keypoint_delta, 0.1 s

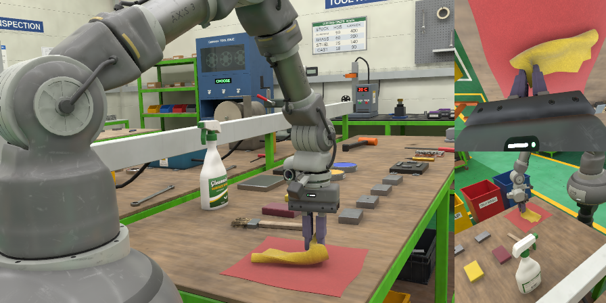R 164 324 869, 0 100 0, -93 0 38, 14. Camera 1213, -1 14 99, 100 5 0

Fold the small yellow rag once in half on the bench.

R492491511496501506506501493
